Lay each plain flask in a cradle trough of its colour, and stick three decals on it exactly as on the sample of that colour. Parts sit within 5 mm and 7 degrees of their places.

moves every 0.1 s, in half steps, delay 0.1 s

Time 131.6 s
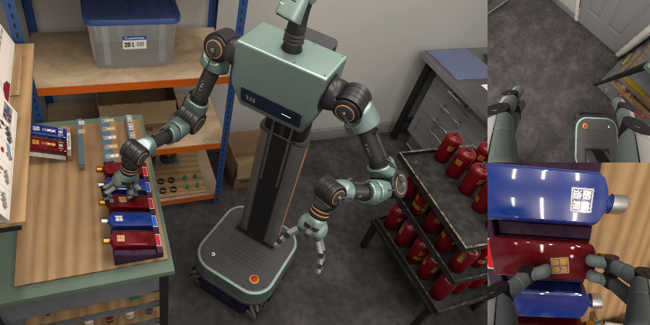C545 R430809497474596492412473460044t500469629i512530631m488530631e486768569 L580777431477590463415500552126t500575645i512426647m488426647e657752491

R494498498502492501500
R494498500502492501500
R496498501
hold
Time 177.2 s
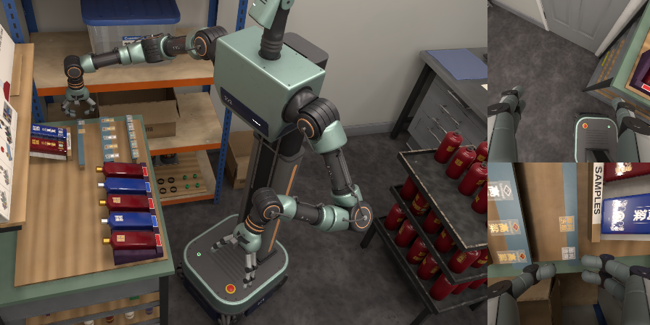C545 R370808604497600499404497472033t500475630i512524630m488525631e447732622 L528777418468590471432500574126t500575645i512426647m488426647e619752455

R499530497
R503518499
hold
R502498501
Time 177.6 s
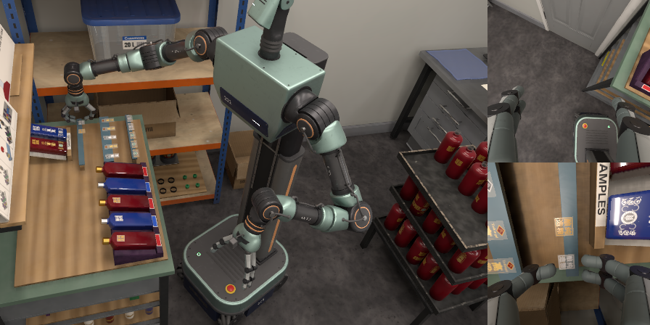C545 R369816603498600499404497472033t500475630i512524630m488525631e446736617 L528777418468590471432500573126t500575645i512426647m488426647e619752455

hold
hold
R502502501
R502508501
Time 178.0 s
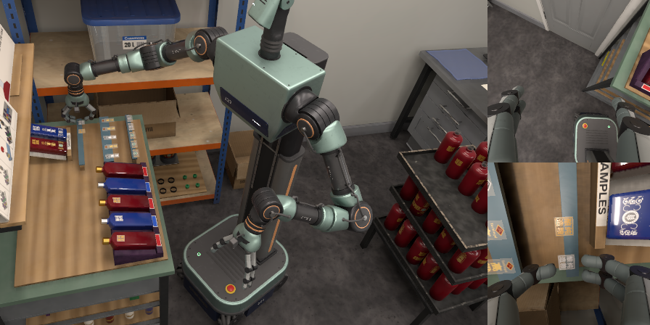C545 R369816603497600499404497472033t500475630i512524630m488525631e446736617 L528777418468590471432500574126t500575645i512426647m488426647e619752455

R502510501
R502510501
R502508501500498500500
R502506501
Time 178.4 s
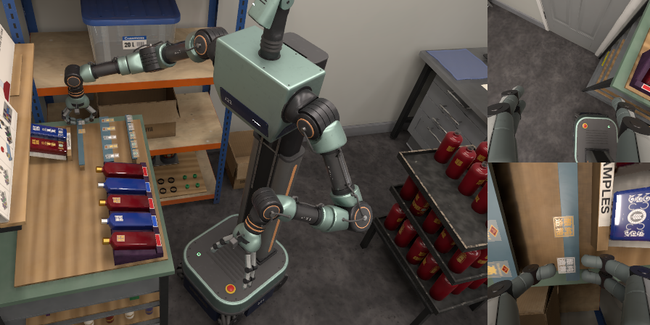C545 R369818603498600499404497472033t500475630i512524630m488525631e446738616 L528777418468590471432500573126t500575645i512426647m488426647e619752455

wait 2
R502498501
R502498501
Rt500506500i500496500m500496500
Rt500507500i500490500m500489500
Rm500490500
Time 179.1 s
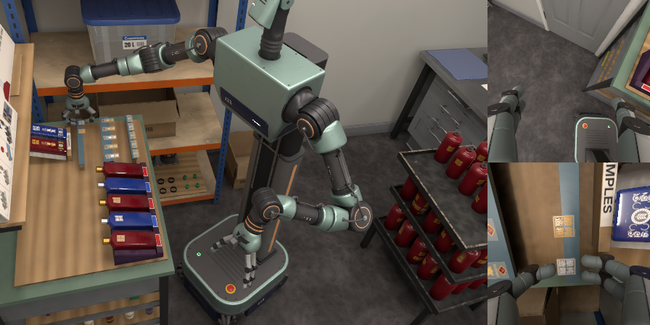C545 R369819603498600499404498471031t500476630i512524630m488524631e446738615 L528777418468590471432500574126t500575645i512426647m488426647e619752455

R500498500t500499500i500498500m500498500
R502498501501500498500t500498499m500500498
Ri500501499
R500498500501500498500t500502499i500499499m500498499
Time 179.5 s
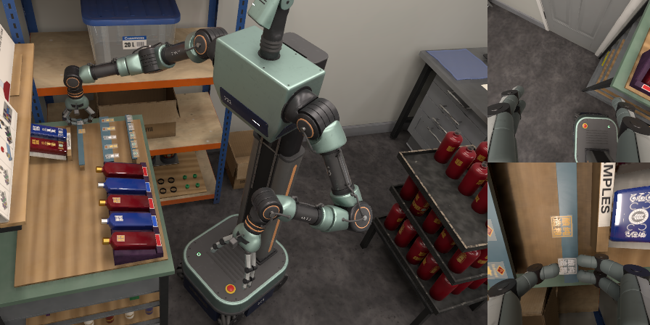C545 R368819603498600499404498471023t500479630i512519631m488519631e445738614 L528777418468590471432500573126t500575645i512426647m488426647e619752455

R498498499m500498500
hold
R500498500i500498500
Rt500501500m500499500
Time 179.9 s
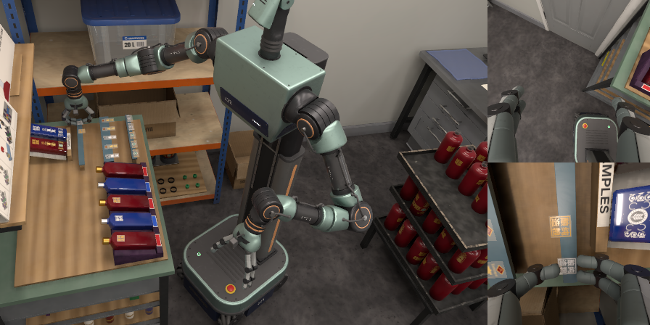C545 R368819603499600499404499471020t500480629i512518630m488517630e444738612 L528777418468590471432500574126t500575645i512426647m488426647e619752455

Rt500504501i500496501m500497501
Rt500500501i500500501m500500501
Rt500501500i500499500m500499500
R502498501501500498500t500500499i500500499
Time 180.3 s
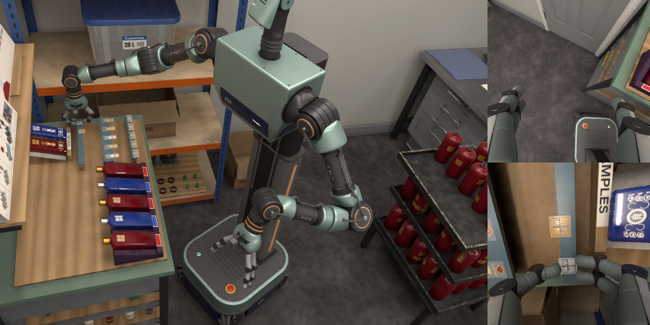C545 R368819603499600500404499471018t500481629i512517631m488516631e444738612 L528777418468590471432500574126t500575645i512426647m488426647e619752455

R502496501501500496500t500502499i500498499m500498499
R502492501501500496500
R502490501
R502488501t500501500
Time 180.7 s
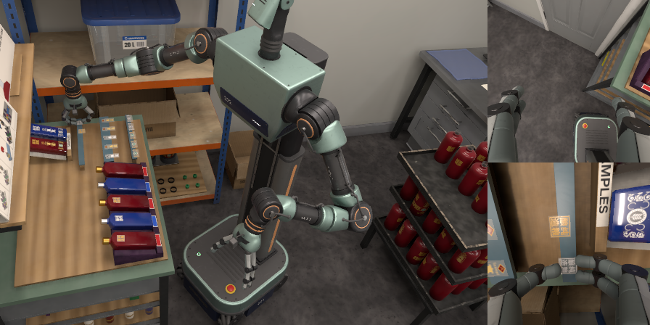C545 R368819603501600500404501471017t500482629i512516630m488516631e443738611 L528777418468590471432500573126t500575645i512426647m488426647e619752455

R503486499
R503482499
R502480501i500499500
R504486501
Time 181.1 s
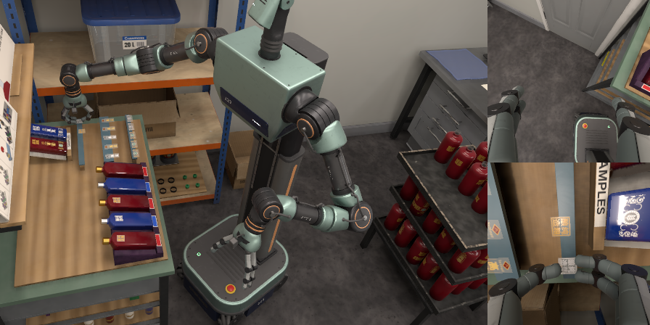C545 R368816603501600500404501471017t500482629i512516630m488516630e443737612 L528777418468590471432500574126t500575645i512426647m488426647e619752455

hold
hold
hold
R511480485
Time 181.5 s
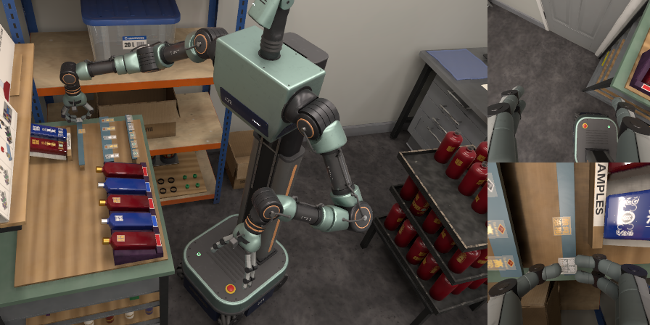C545 R368815603501600500404501471017t500482630i512516631m488516630e444737613 L528777418468590471432500574126t500575645i512426647m488426647e619752455

R525462464499500502500
R541454440500500506500
R556458421497500508500
R564464408496500507500
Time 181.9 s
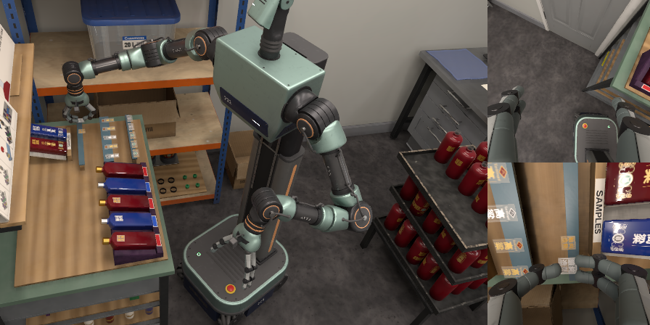C545 R374808594498600500404498471017t500482630i512516631m488516630e447735620 L528777418468590471432500573126t500575645i512426647m488426647e619752455

R567470400496500507500
R567474400497500509500
R569478399497500509500
R569482399496500511500
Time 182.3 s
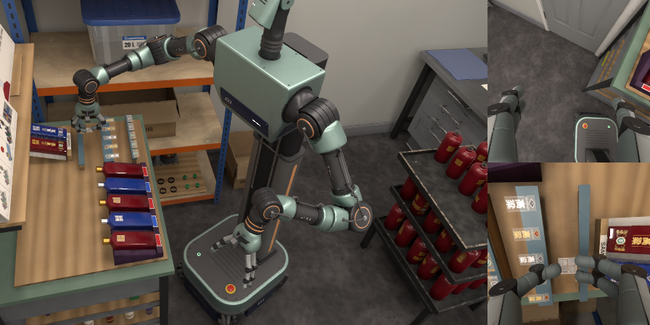C545 R388802573492600498405491471017t500482630i512516631m488516630e452734626 L528777418468590471432500573126t500575645i512426647m488426647e619753455

R567484400494500511500
R565486399494498511500
R565488399497498509500
R568492396497500509500
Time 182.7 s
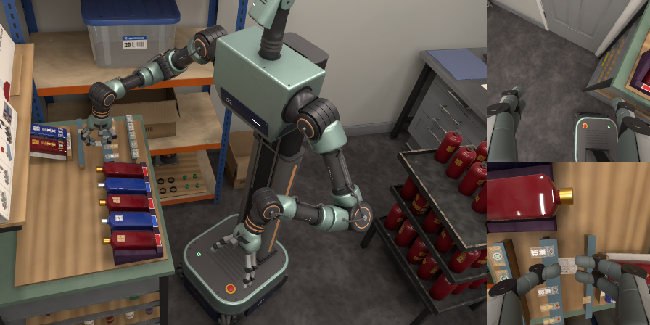C545 R402799552484599495406483471017t500482630i512516631m488516630e459747619 L528777418468590471432500573126t500575645i512426647m488426647e619753455

R568494396496500511500
R565498399499500510500
R562504401499500508500
R552514412497500508500
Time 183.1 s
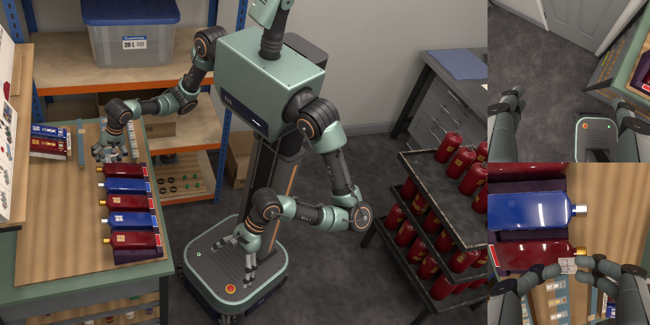C545 R415799530477597493407476471017t500482630i512516631m488516630e476766594 L528777418468590471432500573126t500575645i512426647m488426647e619753455

R540522429
R524528453499500504500
R509528473
R502528488
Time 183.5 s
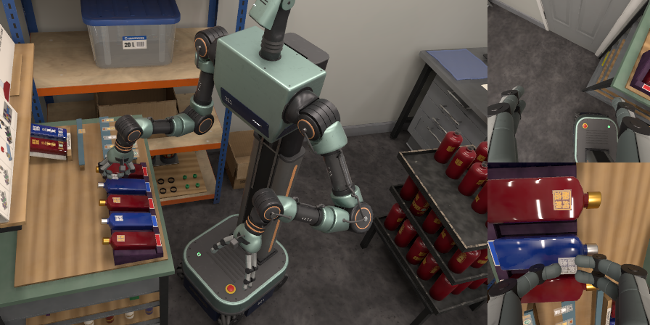C545 R423803516473596492408472471017t500482630i512516631m488516630e493771573 L529777418468590471432500573126t500575645i512426647m488426647e619752455

R497522497
R496518501
R497512501
hold
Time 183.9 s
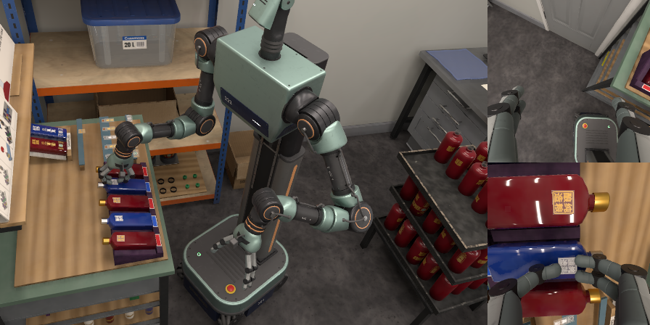C545 R422808515473596492408472472017t500482630i512516631m488516630e495771572 L528777418468590471432500573126t500575645i512426647m488426647e619752455

R499500502
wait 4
R501498504
hold
hold
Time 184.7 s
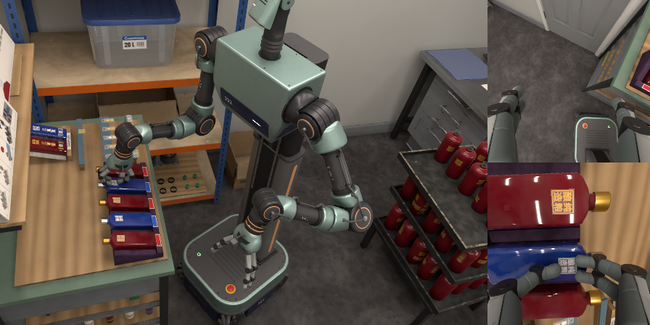C545 R422809515473596492408472472017t500482630i512516631m488516630e495771572 L528777418468590471432500574126t500575645i512426647m488426647e619752455

R499500502
hold
hold
R501498503499498502500
R503498503
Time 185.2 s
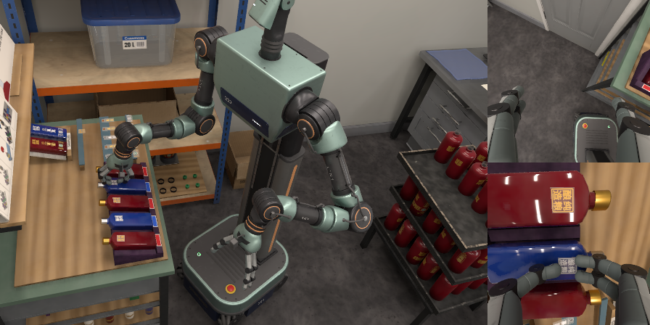C545 R422809515473596492408472471017t500482629i512516631m488516630e494771572 L528777418468590471432500574126t500575645i512426647m488426647e619752455

hold
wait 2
Rm500500499
R499500502t500499500i500502500m500502500
R497498501t500498500i500504500m500504500
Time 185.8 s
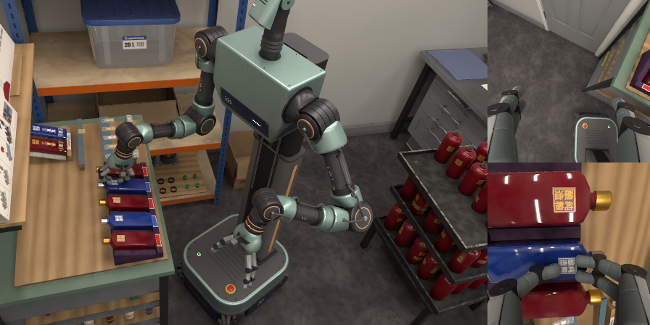C545 R422809516473596492409471471017t500482629i512516631m488516630e495772573 L528777418468590471432500574126t500575645i512426647m488426647e619752455

Rt500497500i500504500m500504500
R497496501499500504500i500503500m500503500
R499496502497500509500
R504496501494500519500
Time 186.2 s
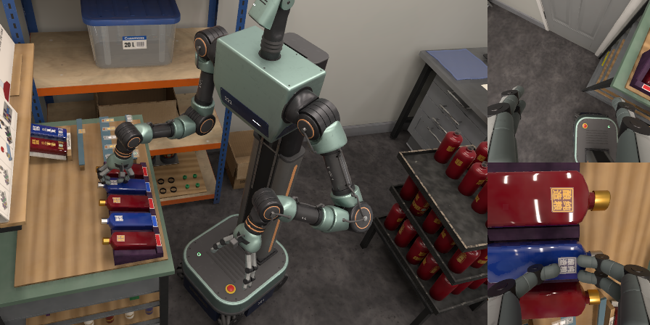C545 R421808515472596492409471471023t500479629i512519630m488519630e495772573 L528777418468590471432500574126t500575645i512426647m488426647e619752455

R506496502492500523500
R505496504494500517500
hold
hold
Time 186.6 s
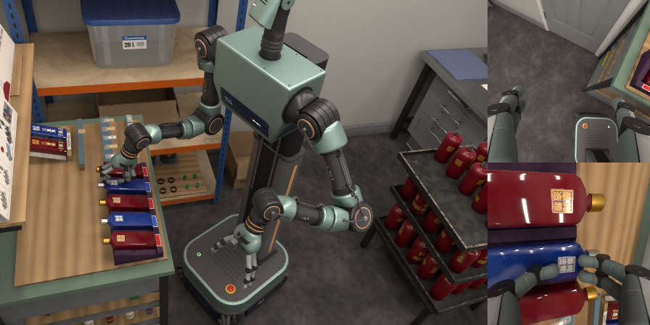C545 R422808515460591488414458472024t500479629i512520631m488520630e503772574 L529777418468590471432500573126t500575645i512426647m488426647e619752455

hold
hold
hold
R503500503t500506500i500495500m500495500
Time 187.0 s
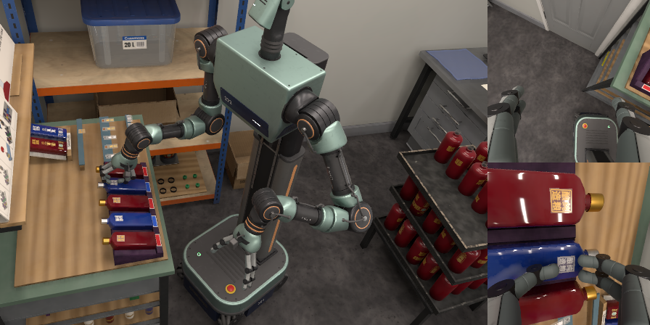C545 R422808515459590487414457472024t500479629i512520631m488520630e504772574 L528777418468590471432500573126t500575645i512426647m488426647e619753455

R503502503
R506502502i500495500m500495500
R508502503501500498500t500503500i500495500m500495500
R507502504502500494500t500502500
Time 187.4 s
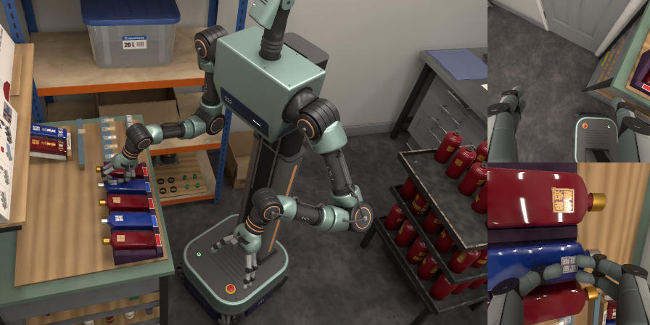C545 R422808516459590487414457472014t500484629i512516631m488516630e505772574 L528777418468590471432500574126t500575645i512426647m488426647e619752455

R505502504503500492500t500499499i500499499m500499499
R501500503505500485500t500504497i500495498m500495498
R499500502508500477500t500509495i500492496m500492496
R496498501506500475500t500501501i500500501m500500501
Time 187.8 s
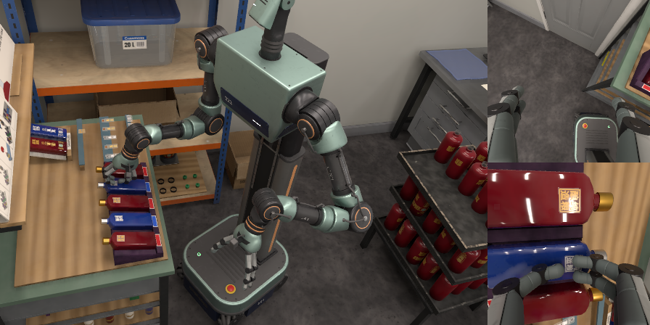C545 R424809516465593490411464471009t500486628i512512630m488512630e502772574 L529777418468590471432500574126t500575645i512426647m488426647e619752455

R497500501506500477500
R499500502504500487500
R501498503502500494500
R501500503
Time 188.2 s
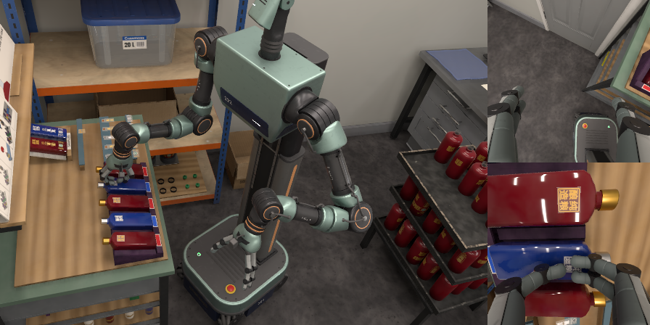C545 R423809516480598494407479470006t500488629i512511630m488511630e492771572 L528777418468590471432500573126t500575645i512426647m488426647e619752455

Ri500501501
Rt500496501i500505501m500505501
R501500503i500506501m500506501
R503502503t500497500i500507501m500506501
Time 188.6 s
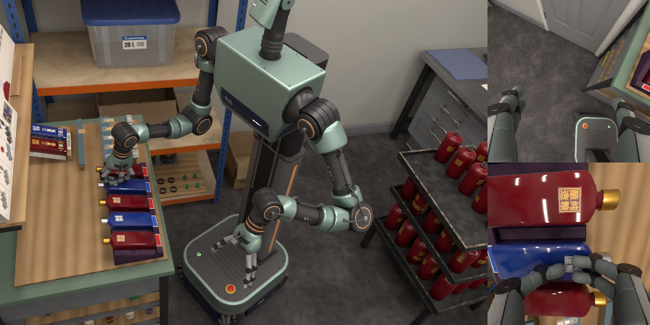C545 R423809516480598494407480470009t500486629i512512630m488512630e492771572 L529777418468590471432500574126t500575645i512426647m488426647e619752455

R503502503i500506501m500505501
R503502503
R503498503499500502500
R501494503498500506500
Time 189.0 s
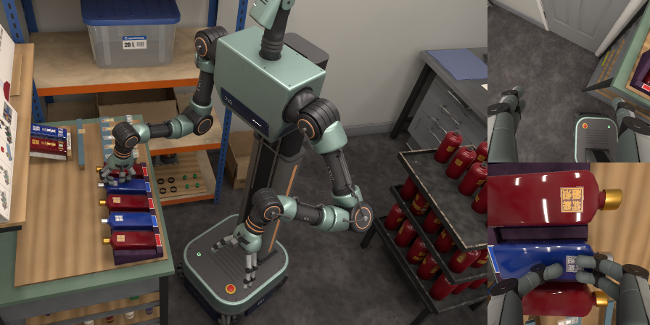C545 R424809516480598494407479470016t500483629i512517630m488517630e492771572 L529777418468590471432500574126t500575645i512426647m488426647e619752455

R491490495496500513500i500501500m500501500
R480484489493500521500i500498500m500498500
R476486490492500523500i500497499
R477492492494500519500i500497500
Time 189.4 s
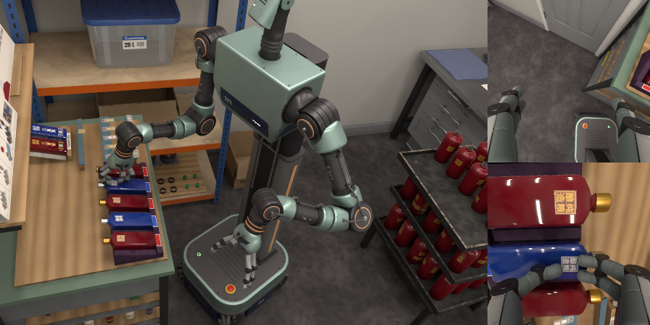C545 R422807515471595491409470471018t500483629i512519631m488518631e496772572 L528777418468590471432500573126t500575645i512426647m488426647e619752455

R482502496496500511500
R490510499i500499500
R497510501
R499504502t500499501
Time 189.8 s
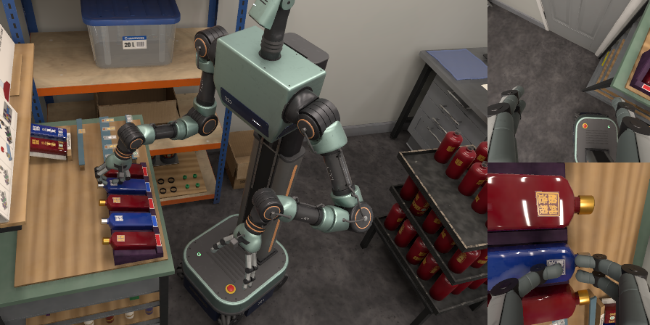C545 R418807513463592489412461472016t500484628i512516631m488516631e497772572 L529777418468590471432500574126t500575645i512426647m488426647e619752455

R501496503
R503488503t500498503
R511482506501500496500
R518478508503500492500t500500501
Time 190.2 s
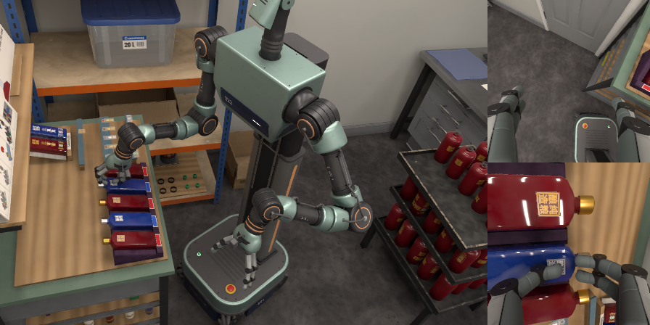C545 R418807513463592489412461472016t500483629i512516631m488516631e497772572 L528777418468590471432500574126t500575645i512426647m488426647e619753455

R521480507503500491500t500500499
R521484507504500489500
R513492504t500500499
hold
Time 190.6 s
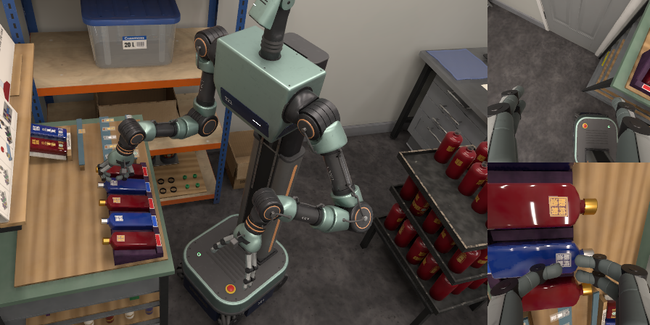C545 R422803515469595491410468471017t500483630i512516631m488516631e497772571 L529777418468590471432500573126t500575645i512426647m488426647e619752455

hold
hold
R493486521501500498500t500496500i500504500m500504500
R482474542499500496500t500492500i500508500m500508500
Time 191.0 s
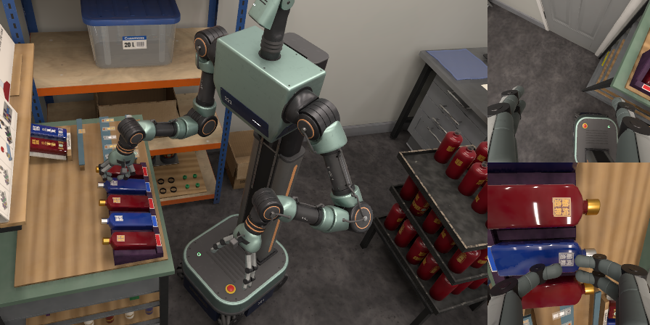C545 R423803515471595491409469471017t500483629i512516631m488516631e497771571 L528777418468590471432500573126t500575645i512426647m488426647e619752455

R465474566499500496500i500508500
R453482584502502494500
R443492595503502491500
R439500596502500488500
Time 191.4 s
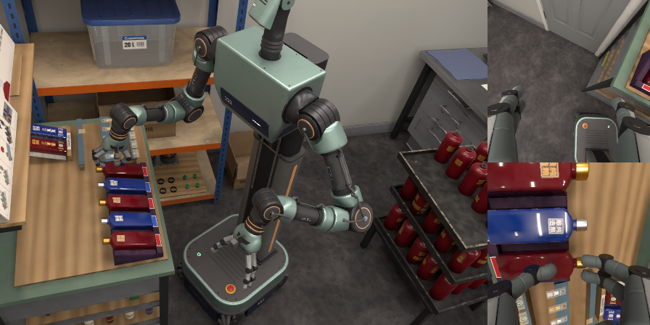C545 R416798527473596492408472471031t500475629i512524631m488524631e482769587 L528777418468590471432500574126t500575645i512426647m488426647e619752454

R436504599502500488500
R439506596501500490500
R439510596502500488500
R439514594504502489500
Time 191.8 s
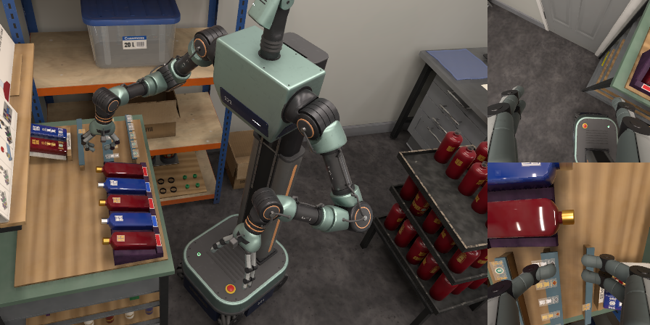C545 R401800550482598494406481471033t500475629i512525631m488524631e463754612 L528777418468590471432500574126t500575645i512426647m488426647e619752455

R437516595504502489500
R437520595504500489500
R438524591501500490500
R441528590501500492500
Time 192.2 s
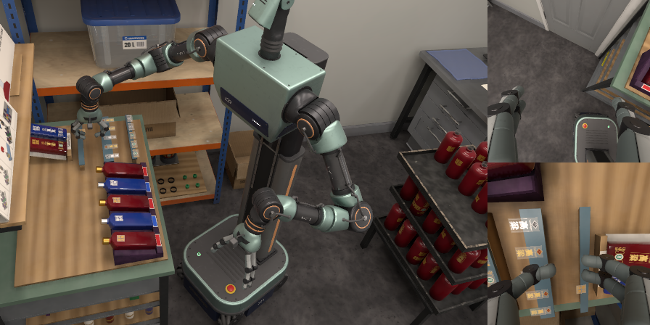C545 R389803567490599497405490471033t500475629i512525631m488524631e454740622 L528777418468590471432500574126t500575645i512426647m488426647e619752455

R444532587503500492500
R449536578504500493500
R459540560
R474538540501500498500
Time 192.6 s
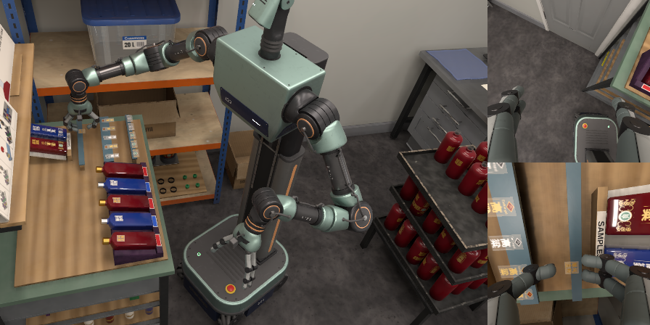C545 R375812587497600498404497471033t500475629i512525631m488524631e450738619 L528777418468590471432500574126t500575645i512426647m488426647e619752455

R489522520
hold
R504498501502500501500
hold
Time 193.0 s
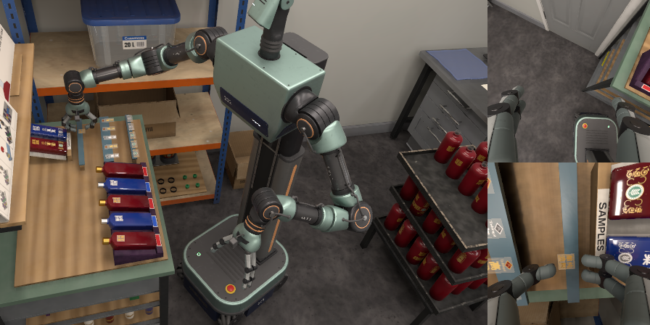C545 R373816590498600498404498471033t500475629i512525631m488524631e448740615 L528777418468590471432500574126t500575645i512426647m488426647e619752455

hold
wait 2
R503498499
hold
hold
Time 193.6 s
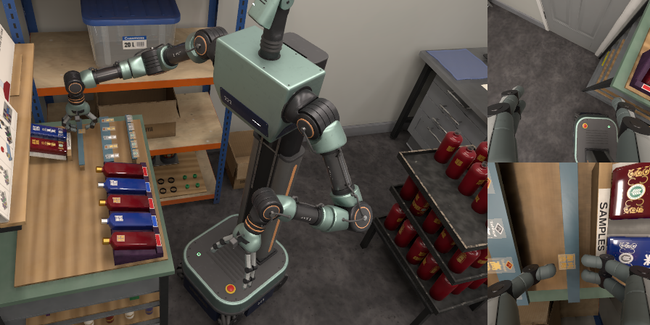C545 R373816590498600499404498471033t500475629i512525631m488524631e448740615 L528777418468590471432500574126t500575645i512426647m488426647e619752455

hold
R503504499
R501512498
R501514498
R503510499500502500500
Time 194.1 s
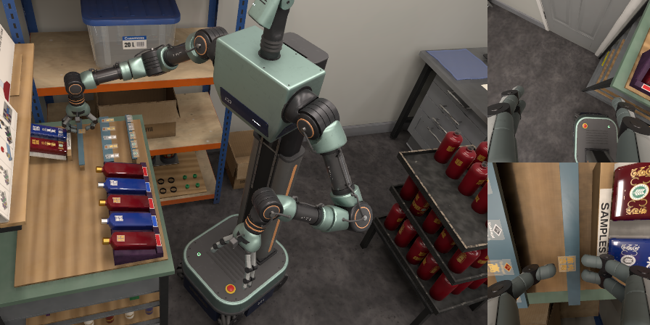C545 R373818590498600499404498471033t500475629i512525631m488524631e448741614 L528777418468590471432500574126t500575645i512426647m488426647e619752455

R502504501
hold
hold
hold
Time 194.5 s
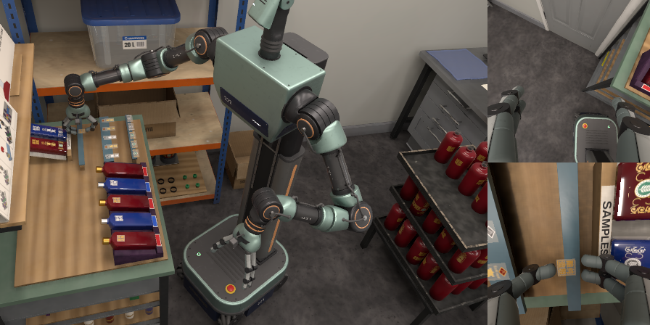C545 R373819590498600499404498472033t500475629i512525631m488524631e448742613 L528777418468590471432500573126t500575645i512426647m488426647e619752455

Rt500506500i500491500m500494500
Ri500489500
Ri500495500
R500498500t500499499i500500499m500494499
Ri500498498m500499499
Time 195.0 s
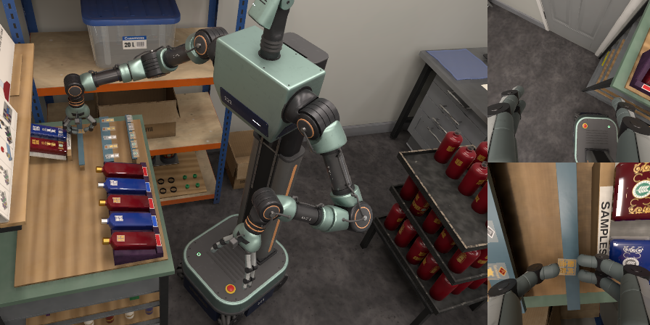C545 R372819590498600499404498472023t500480629i512519632m488519631e448742613 L528777418468590471432500574126t500575645i512426647m488426647e619752455

R500498500501500498500t500499500i500497499m500498499
R500498500t500501500m500499499
R498498499i500497499m500498499
Rt500502499i500497499
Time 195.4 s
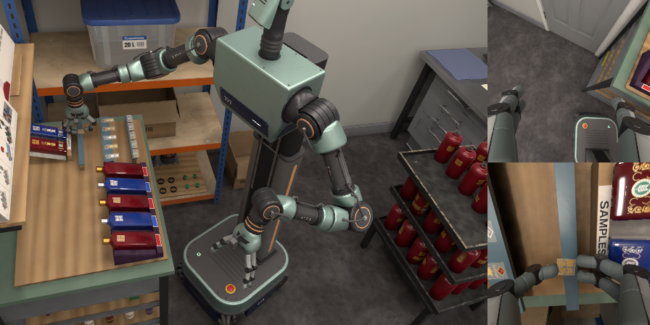C545 R372819590499600499404499472022t500478629i512517630m488518630e447742611 L528777418468590471432500573126t500575645i512426647m488426647e619752455

Rm500498500
Ri500498500
Rt500501500i500498500
Ri500498500m500499500
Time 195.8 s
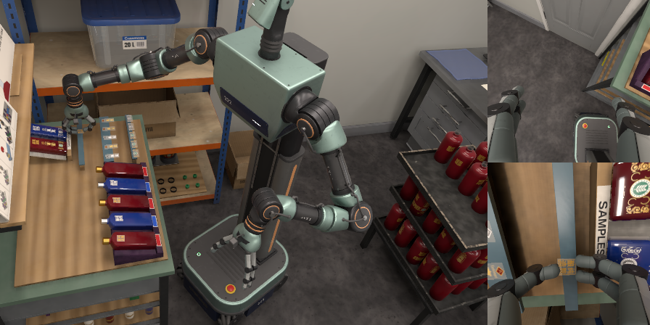C545 R372819590499600499404499472020t500480628i512516630m488516630e447742611 L528777418468590471432500574126t500575645i512426647m488426647e619752455

R504498501500504500500t500501500i500497499
R504498501500506500500t500501500m500498499
R503498503500508500500
hold
